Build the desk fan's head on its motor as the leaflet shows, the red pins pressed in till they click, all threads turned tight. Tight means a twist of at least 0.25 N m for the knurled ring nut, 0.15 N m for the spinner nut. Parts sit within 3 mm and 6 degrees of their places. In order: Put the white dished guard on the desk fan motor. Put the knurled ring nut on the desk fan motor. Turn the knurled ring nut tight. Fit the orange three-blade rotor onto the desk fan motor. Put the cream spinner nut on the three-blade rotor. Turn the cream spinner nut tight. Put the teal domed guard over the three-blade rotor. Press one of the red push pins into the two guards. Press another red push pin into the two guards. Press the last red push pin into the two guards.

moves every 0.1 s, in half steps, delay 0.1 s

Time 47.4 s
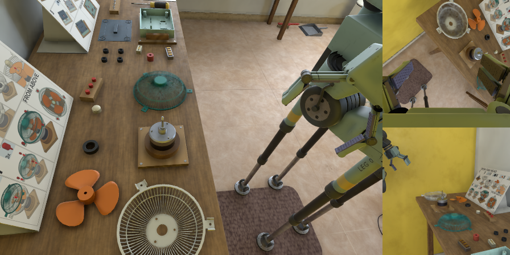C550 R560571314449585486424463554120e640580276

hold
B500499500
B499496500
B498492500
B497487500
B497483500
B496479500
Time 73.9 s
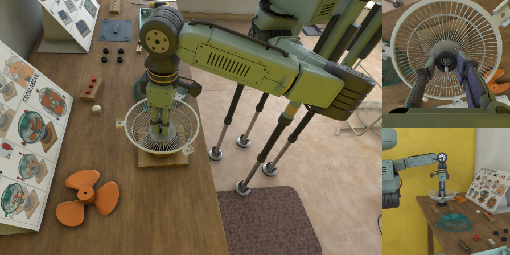C550 R493614347500600500487500401040e581570338

R500512500
R500506500500506500500
R500502500500540500500
R500502500500578500500e498510498
R500502500500596500500e502494502
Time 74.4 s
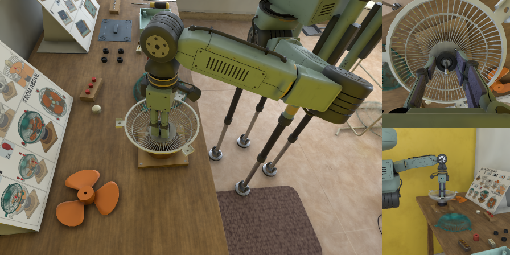C550 R493616347500600500475500403040e581572337

R500502500500598500500e500500500
R498502500500598500500e498508498
R498502500500600500500e500494502
R498502500500598500500e500498500
R498502500500598500500e498506498
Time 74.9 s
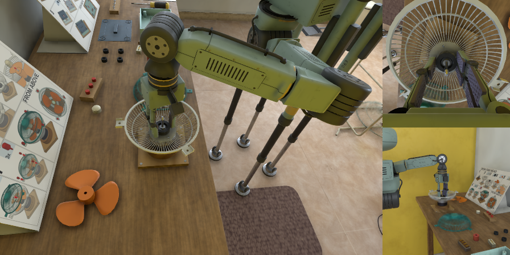C550 R493616347500600500408500462040e581572337

R498502500500600500500e500494502
R498502500500596500500e498500500
R498502500500596500500e496506498
R498502500500598500500e500492502
R498502500500598500500e498500500
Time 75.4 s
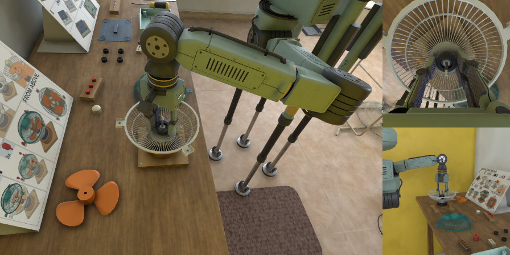C550 R493616347500600500414500551040e581572337

R498502500500598500500
R498502502500598500500e492528492
R498502502500590500500
R498502502500558500500
R498502502500522500500
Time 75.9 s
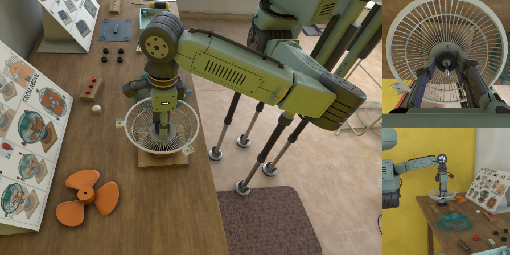C550 R493616347500600500492500600040e580577336

hold
hold
R500502500500454500510e504484504
R500502502500408500500e506468508
R500500500500390500500
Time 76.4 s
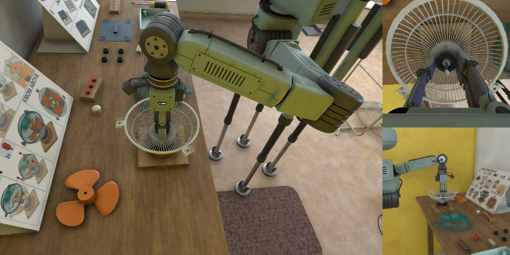C550 R493617347500600500474500597044e580574337

R500498500500388500500e506470508
R500498498500392500500e509466510
R500500500500392500500e509464512
R500500500500390500500
R500500500500388500500e507466512
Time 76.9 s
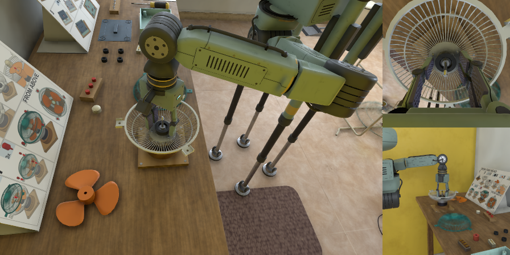C550 R493617347500600500403500526050e582565339

R500500500500390500500e504478508
R500498500500390500500e502494502
R502500500500390500500
R500500500500392500500e502500500
R500500500500390500500
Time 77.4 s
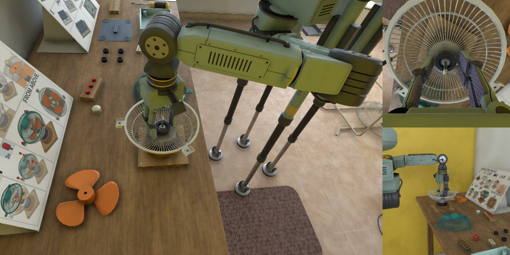C550 R493616347500600500429500429050e583562340

R500500500500390500500e500506498
R500500500500388500500
R500500500500390500500e500508496
R500500500500390500500
R500500500500390500500e500502500
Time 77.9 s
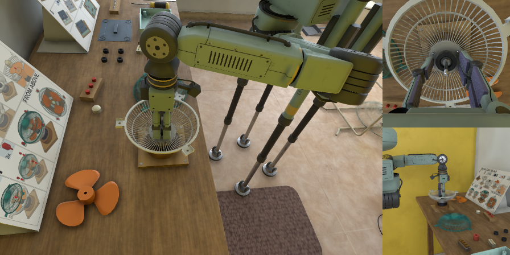C550 R493616347500600500515500401050e583562340

R500500500500392500500e500502500
R500500500500390500500
R502500500500392500500e500500500
R500500500500392500500
R498500500500390500500e498506498
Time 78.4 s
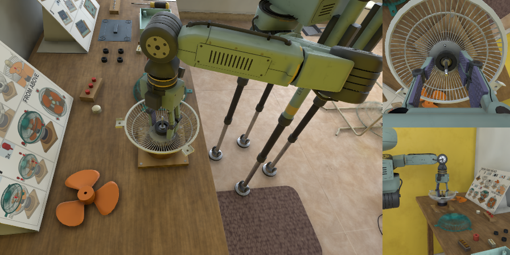C550 R493616347500600500593500463050e583562340

R500500500500406500485
R500500500500484500500
R502500500500564500500
R500500500500602500500
R500500500500610500500e493534488
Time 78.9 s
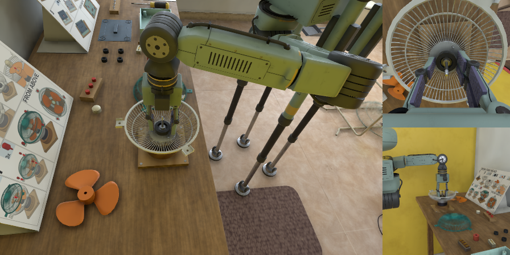C550 R493616347500600500599500488040e582567339

R500500500500612500500
R500502500500610500492e494528492
R500502500500610500500e500500500
R500500500500608500500e500498500
R500500500500608500504e498506498
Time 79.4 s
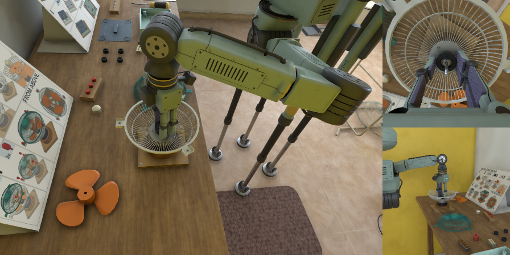C550 R493616347500600500539500408040e581572337

R500500500500610500500e500494502
R500500500500608500500e500500500
R500500500500610500500e498508498
R500500500500608500500e500494502
R498500500500610500500e498500500
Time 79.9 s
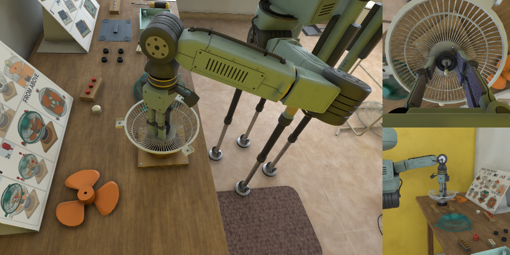C550 R493616347500600500449500414040e581572337

R498500500500610500500e498500500
R498500500500608500500e500498500
R498500500500610500500e498506498
R498500500500610500500e500498500
R498500500500610500500e500498500
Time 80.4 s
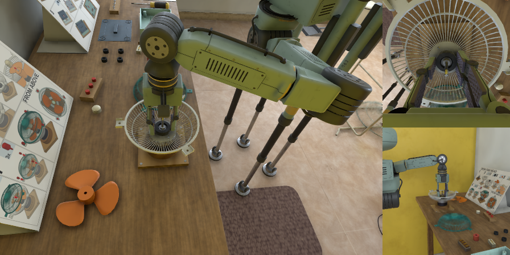C550 R493616347500600500400500500040e581573337

R498500500500612500500e498506498
R498500500500610500500e500494502
R498500502500612500500e500500500
R498500502500610500500e496516496
R498500502500602500500
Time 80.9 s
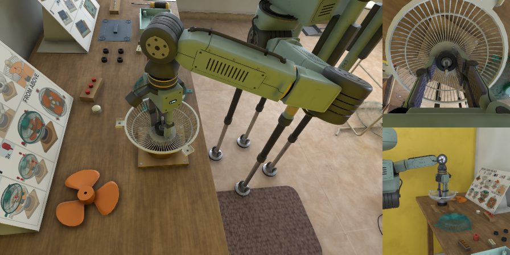C550 R493617347500600500450500587040e581572337

R498500502500564500500
hold
hold
R500500502500500500500
R500500502500492500510
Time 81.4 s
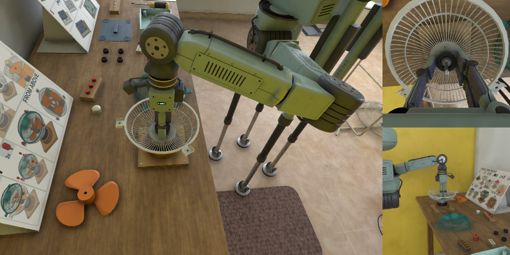C550 R493617347500600500496500600040e580577336

R498500502500454500500e504482504
R500500502500412500500
R502500500500392500500e508468508
R500502498500392500500
R500500500500390500500e507466510
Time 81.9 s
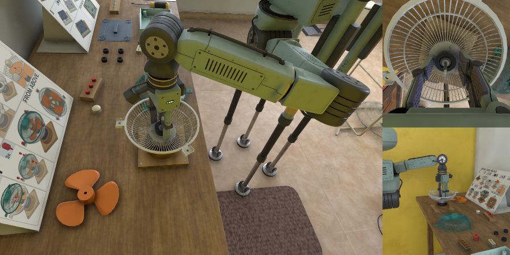C550 R493617347500600500445500584050e581572337

R500500500500388500500e507464512
R500498500500390500500e507462514
R500500500500392500500
R500500500500392500500e502494502
R500500500500392500500
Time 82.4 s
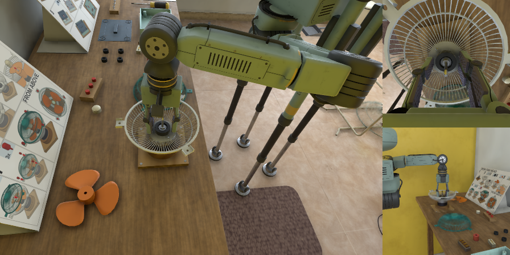C550 R493617347500600500400500494050e582563340

R500500500500390500500e502498500
R500500500500390500500
R500500500500392500500e502506498
R500500500500390500500e500508498
R500500500500390500500
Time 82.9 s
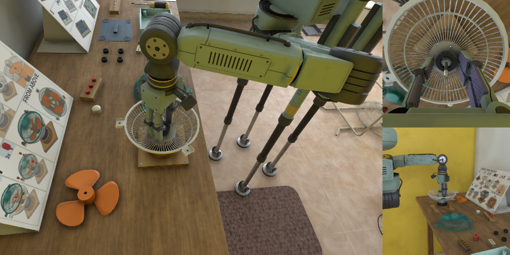C550 R493617347500600501464500407050e583563340

R500500500500390500500e500500500
R500500500500390500500
R500500500500390500500e498506498
R500498500500390500500
R500500500500392500500e500500500
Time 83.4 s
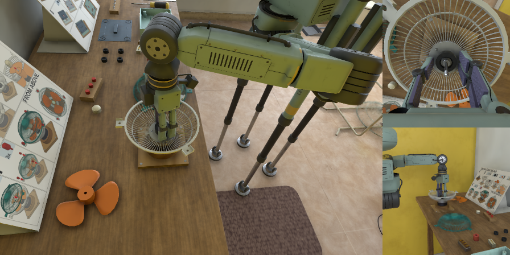C550 R493617347500600500554500416050e583562340

R500500500500390500500e500500500
R500500500500390500500e498508496
R500500500500390500500e498504498
R500502500500406500485
R500500500500482500500
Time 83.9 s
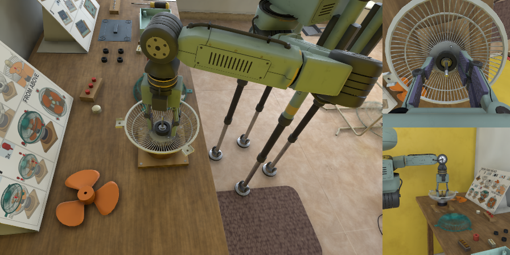C550 R493617347500600500599500512050e583562340

R500500500500566500500
R500502500500602500500e495532488
R500500500500608500500
R500502500500612500500e493532490
R500502500500612500492
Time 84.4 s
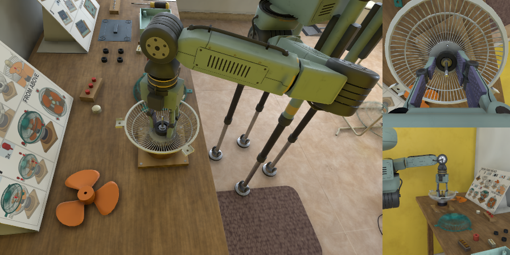C550 R493617347500600500591500458040e582568338

R500502500500608500500e494522494
R500502500500610500504e500494502
R500502500500610500500
R500500500500610500500e500500500
R498500500500610500500e500492502
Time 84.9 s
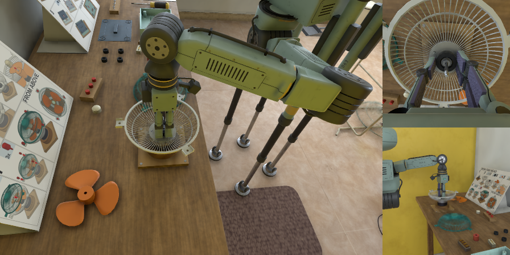C550 R493617347500600500498500400040e581572337

R498500500500608500500e498506498
R498500500500610500500e500498500
R498502500500610500500e502498500
R498502500500610500500e500506498
R498500500500608500500e502494502
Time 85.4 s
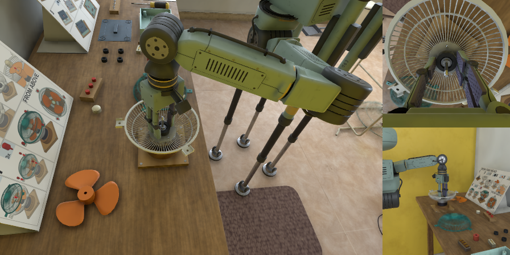C550 R493617347500600500413500451040e581573337

R498500500500608500500e500500500
R498500500500608500500e498508498
R498500502502608500500e500498500
R498500502500610500500e498500500
R498500502500612500500e500498500
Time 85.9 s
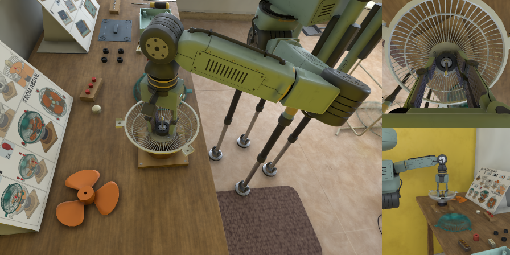C550 R493617347500600500408500540040e581572337

R498500502500610500500e500494502
R500500502500608500500e498508498
R500500502500602500500
R500500502500566500500e496516496
hold
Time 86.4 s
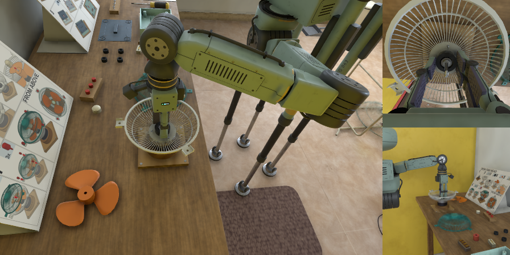C550 R493617347500600500492500600040e580575336

R500500502500504500500
hold
hold
R500500502500452500510
R500500502500406500500e504474506
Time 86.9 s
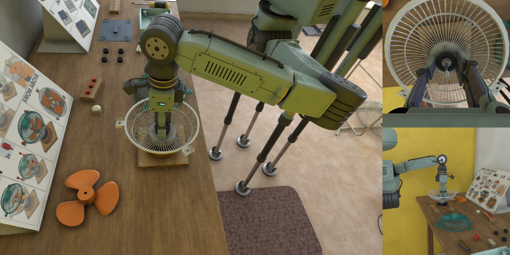C550 R493617347500600500497500600040e581575336

R500500502500392500500
R500500500500390500500e507466510
R500502500500388500500
R500498498500390500500e507464512
R500498500500392500500e507460514
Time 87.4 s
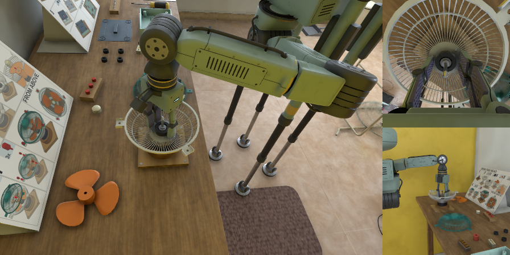C550 R493617347500600500416500554050e582568338

R502500500500392500500e504484506
R502500500500390500500
R500500498500390500500e502494502
R500500500500390500500e500506498
R500500500500390500500
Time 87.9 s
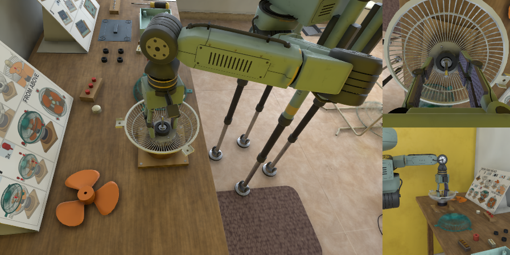C550 R493617347500600500411500455050e583562340

R500500500500392500500e500502500
R500500500500390500500
R498502500500390500500e500500500
R500500500500392500500e500502498
R500500500500392500500e500508496
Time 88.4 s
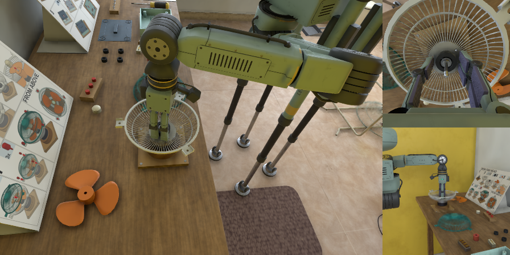C550 R493617347500600500495500400050e583562340

R500500500500392500500e500504498
R500500500500390500500
R500500500500392500500e500502500
R500500500500392500500
R500500500500392500500e498504498
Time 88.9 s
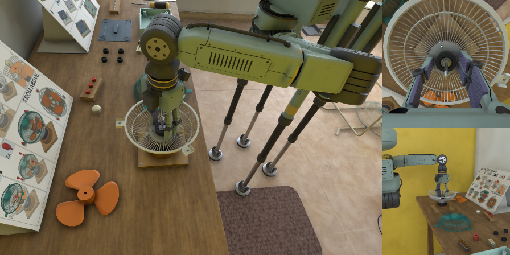C550 R493617347500600500584500445050e583563340

R500498500500392500500
R500500500500406500485e500500500
R500500500500482500500
R498500500500566500500
R500502500500602500500e493534488
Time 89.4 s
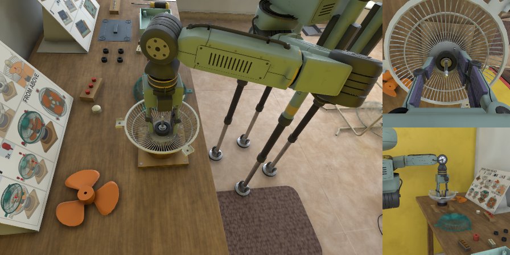C550 R493617347500600500600500507041e582566339

R500502500500610500500
R500502500500612500500e493534490
R500502500500610500492
R500502500500610500500e500502500
R500502500500610500500e502492502
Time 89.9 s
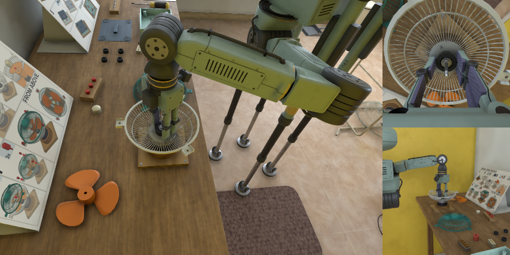C550 R493617347500600500558500418040e581572337

R500502500500610500504e500506498
R500502500500610500500e500494502
R498502500500610500500e500500500
R498502500500610500500e498508498
R498502500500610500500e500498500
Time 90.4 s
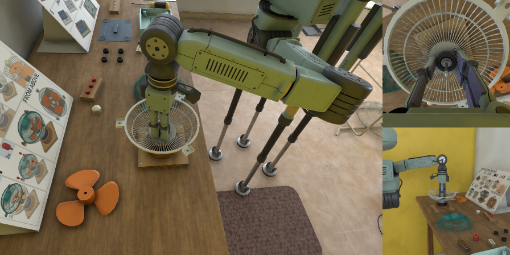C550 R493617347500600500459500409040e581573337

R498502500500610500500e500500500
R498502500502612500500e500500500
R498502500502608500500e500494502
R498502500500612500500
R498502502500610500500e500498500
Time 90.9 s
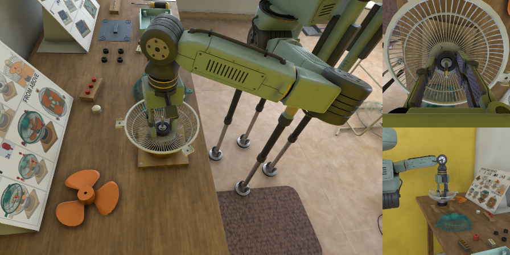C550 R493617347500600500402500479040e581572337

R498502502500610500500e500492502
R498502502500610500500e496508498
R498502502500612500500e500500500
R498502502500612500500e500498500
R500502502500610500500e496514496
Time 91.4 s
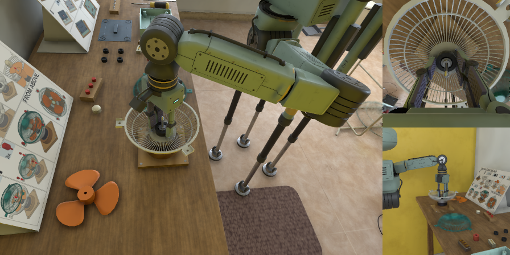C550 R493617347500600500433500574040e581573337

R500502502500600500500
R500500502500564500500
R500500502500522500500
hold
hold
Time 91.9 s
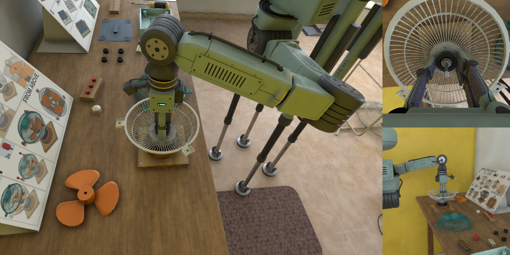C550 R493617347500600500497500600040e580577336

R500500502500452500510e502484504
R500500502500406500500e506468508
R500500502500390500500
R500500500500390500500e506470508
R500500498500392500500e507466510
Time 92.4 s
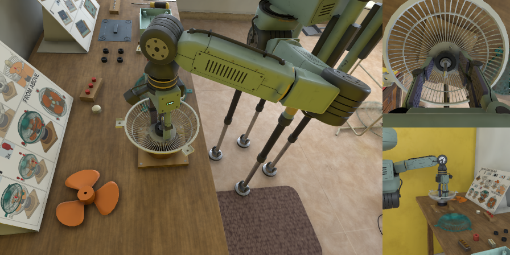C550 R493617347500600500436500577050e581570338

R500500500500392500500e507464512
R500500500500392500500e507464512
R502500500500390500500
R500498500500390500500e502494502
R500500500500390500500
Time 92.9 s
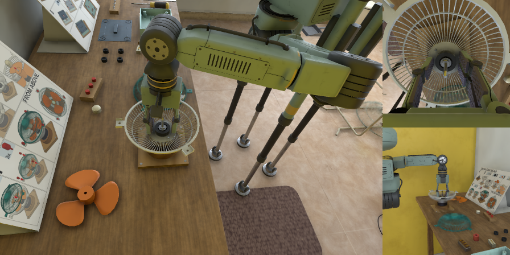C550 R493617347500600500400500496050e583563340

R500500500500392500500e502496502
R500500500500392500500e502500500
R500500500500390500500
R500500500500390500500e500500500
R500500500500392500500
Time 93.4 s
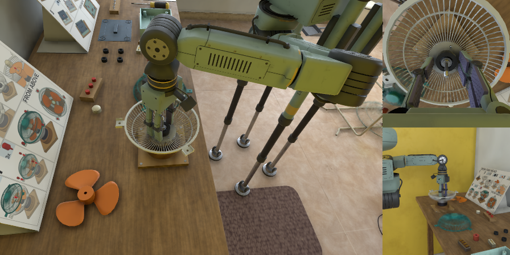C550 R493617347500600500462500407050e583562340

R500500500500390500500e500506498
R500500500500392500500
R498500500500394500500e500510496
R500500500500392500500
R500500500500392500500e500500500
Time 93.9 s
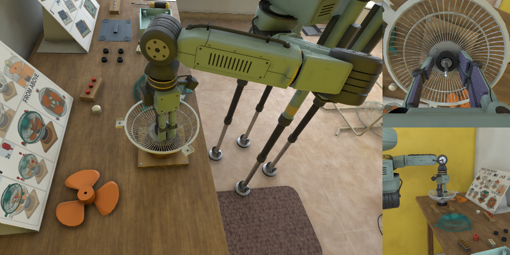C550 R493617347500600501560500420050e583563340

R500500500500390500500e500502500
R500500500500388500500
R500500498500388500500e500504498
R500498500500390500500
R500502500500392500500e498506498
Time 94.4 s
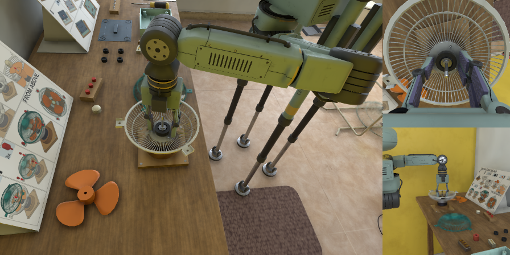C550 R493617347500600500600500501050e583563340

R500500500500390500500
R500500500500390500500
R500500500500406500485
R500500500500480500500
R500500500500560500500
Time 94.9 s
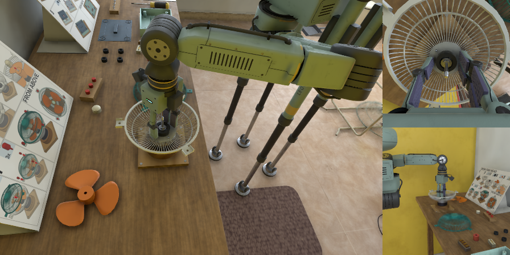C550 R493617347500600500554500584050e583559341

R500500500500598500500e495530488
R500500500500604500500
R500500500500604500500
R500500500500604500492e493530490
R500500500500604500500
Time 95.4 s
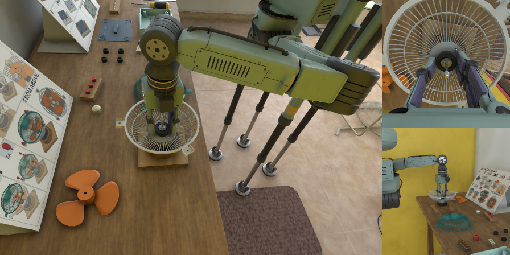C550 R493617347500600500598500521040e582568338

R500500500500604500500
R500500500500604500504e496520494
R500500500500606500500e502492502
R500500500500604500500e502494502
R500500500500604500500e500508498
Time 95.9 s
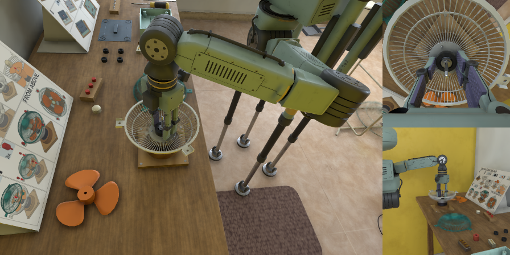C550 R493617347500600500571500430040e581572337

R500500500500604500500e502498500
R500500500500600500500e500498500
R498500500500574500492
R496500500500544500500
R498500500500524500500
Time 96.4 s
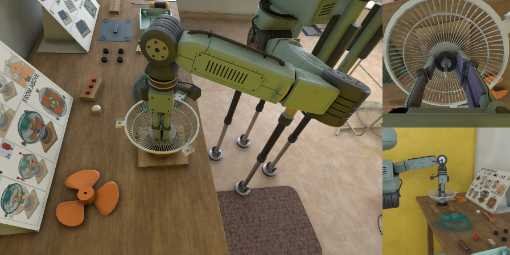C550 R493618347501600500490500401040e580574336

hold
R502500500500504502504
hold
R502500500500502500500
hold
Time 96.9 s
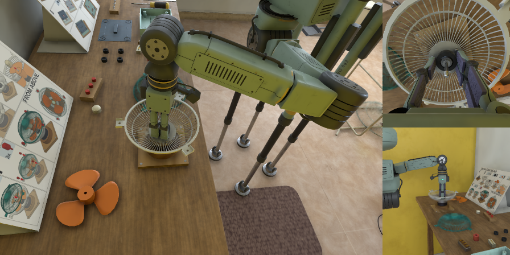C550 R493617347499600500483500401040e581575336

hold
R500500500500546498490e502476506
R502500500500584498500e502478506
R500500500500574500500
R498500500500546502500
R496500502500524502500
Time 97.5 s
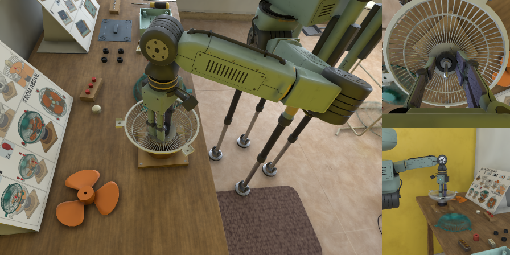C550 R493618347501600500446500416040e581572337

hold
hold
R498500502500508500510
hold
R498500502
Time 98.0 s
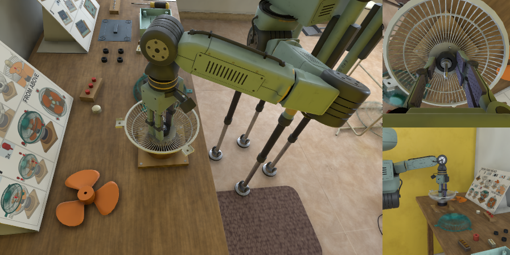C550 R493618347500600500438500421043e581574337

hold
R500496500
R500474500
R500448498e496472506
R498430498500496500500e493458510
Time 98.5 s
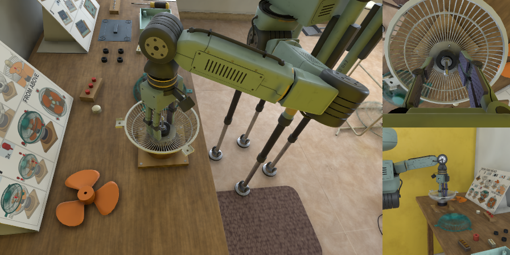C550 R493615347500600500437500422050e580573337

R492426492500492500500e487460511
R475450477500486500500e472472507
R458474460500480500500e458482504
R445498447500470500500e448492503
R435508439500464500500e440496503
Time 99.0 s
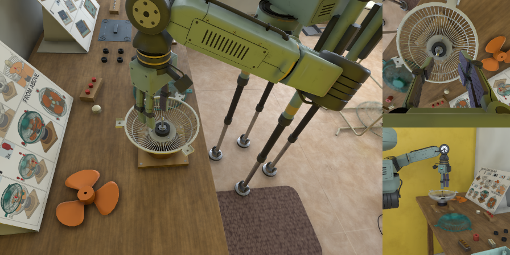C550 R486600341500600501447501415050e571564339

R435516437498462500500e436502503
R437522439498460500500e438506505
R439526441498460502500e438512505
R441526443498462502500e438514507
R441530443498462500500e433510514
